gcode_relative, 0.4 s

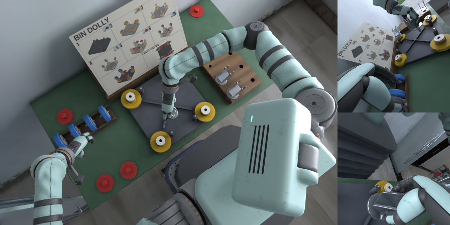R 341 42 144, -1 0 -100, -66 75 0, 31, tips 13 16 104, 20 60 105, 6 60 105. L 384 363 189, 0 -1 -100, -57 82 0, 36, tips 13 -15 104, 20 -64 105, 6 -64 105. Base. Camera 125 196 1089, 22 -15 -96, -57 -82 0

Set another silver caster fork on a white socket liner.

T1 G91 G1 X-34.8 Y54.0 Z-0.4 A-0.1 B-0.2 C27.0 S16.8
T2 G91 G1 X0.0 Y0.0 Z0.0 A0.0 B0.0 C0.0 S36.0
